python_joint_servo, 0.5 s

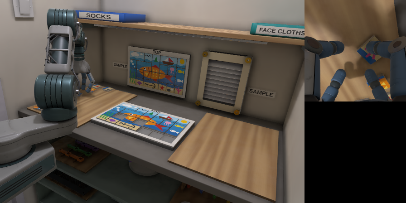R joints 24 -59 33 81 1 66 12, 577 190 52, 0 -1 -100, 92 39 -1, 60, tips 0 -39 158, 39 0 158, 0 39 158, -39 0 157. Torso joints 537. Base. Camera -266 -631 455, 84 40 -37, 45 -89 6
arm.servo_j([0.420, -1.037, 0.575, 1.420, 0.013, 1.154, 0.201])
arm.gripper.move(0.060)
arm.move_thumb(0.000, -0.039, 0.158)
arm.move_index(0.039, 0.000, 0.158)
arm.move_middle(0.000, 0.039, 0.158)
arm.move_ring(-0.039, 0.000, 0.157)
torso.move(0.537)
base.move(0.000, 0.000, 0.000)

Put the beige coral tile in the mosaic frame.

arm.servo_j([0.335, -0.983, 0.639, 1.341, 0.000, 1.160, 0.273])
arm.move_middle(0.000, 0.040, 0.158)
arm.move_ring(-0.039, 0.000, 0.158)
